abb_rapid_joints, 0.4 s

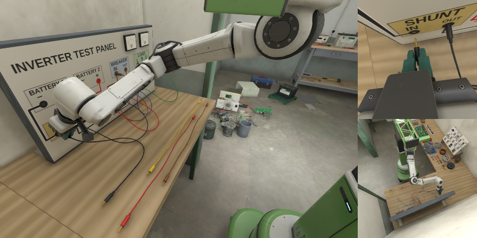R joints 20 71 -106 101 32 -78 94, 911 230 130, 57 -1 -82, -2 -100 0, 10. Torso joints 535. Base. Camera 388 475 518, 31 -76 -57, -91 -41 5
MoveAbsJ [20.3,71.4,-106.3,100.6,32.4,-78.2,93.8], vmax, fine, tool0;
g_MoveTo 10.5;
Set_torso [535.3];
Set_base [0.0,0.0,0.0];

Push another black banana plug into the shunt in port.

MoveAbsJ [20.1,71.1,-106.7,98.9,32.0,-76.5,92.4], vmax, fine, tool0;
g_MoveTo 0.4;
